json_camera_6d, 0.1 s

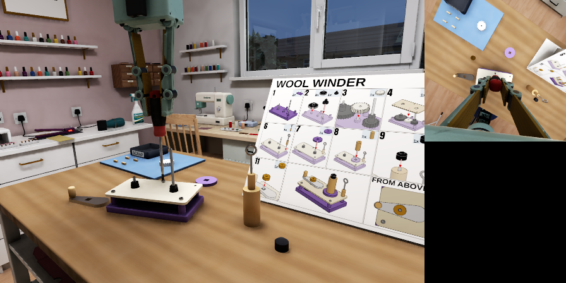R -120 -80 597, 4 97 22, 96 2 -28, 31. Base. Camera 270, -4 -97 -22
{"arm": {"position": [-0.120, -0.080, 0.597], "rotation": [0.277, -0.224, 0.934, 0.960, 0.024, -0.279], "gripper": 0.031}, "base": [0.000, 0.000, 0.000]}

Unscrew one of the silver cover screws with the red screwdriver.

{"arm": {"position": [-0.119, -0.080, 0.597], "rotation": [0.596, -0.203, 0.777, 0.802, 0.100, -0.589], "gripper": 0.000}, "base": [0.000, 0.000, 0.000]}
